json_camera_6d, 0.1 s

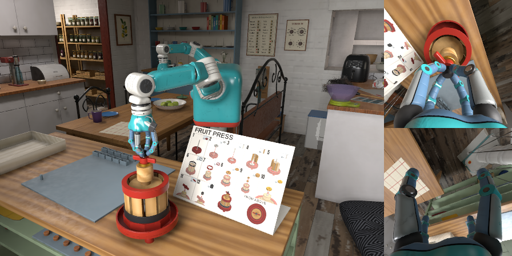R -191 -315 1953, 0 95 31, -15 31 -94, 126, tips 0 -73 123, 72 0 123, 0 72 123, -72 0 123. L -154 75 916, 0 95 31, -26 30 -92, 16, tips 0 13 123, 14 0 122, 0 -16 123, -15 0 123. Base. Camera 632, 0 -95 -31
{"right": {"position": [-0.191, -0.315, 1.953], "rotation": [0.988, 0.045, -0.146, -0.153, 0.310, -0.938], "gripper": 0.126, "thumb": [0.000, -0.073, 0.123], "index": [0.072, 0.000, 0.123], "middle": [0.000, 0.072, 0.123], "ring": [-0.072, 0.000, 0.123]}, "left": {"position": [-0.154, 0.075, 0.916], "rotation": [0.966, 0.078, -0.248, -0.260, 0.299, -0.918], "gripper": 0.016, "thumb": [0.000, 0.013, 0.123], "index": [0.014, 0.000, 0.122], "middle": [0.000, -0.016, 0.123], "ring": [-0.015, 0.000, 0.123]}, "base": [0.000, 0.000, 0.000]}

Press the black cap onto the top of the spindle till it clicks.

{"right": {"position": [-0.191, -0.315, 1.953], "rotation": [0.988, 0.046, -0.146, -0.153, 0.310, -0.938], "gripper": 0.126, "thumb": [0.000, -0.073, 0.123], "index": [0.072, 0.000, 0.123], "middle": [0.000, 0.072, 0.123], "ring": [-0.072, 0.000, 0.123]}, "left": {"position": [-0.154, 0.081, 0.918], "rotation": [0.966, 0.078, -0.247, -0.259, 0.299, -0.918], "gripper": 0.001, "thumb": [0.000, -0.006, 0.112], "index": [-0.010, -0.001, 0.107], "middle": [-0.001, 0.011, 0.106], "ring": [0.012, -0.001, 0.105]}, "base": [0.000, 0.000, 0.000]}
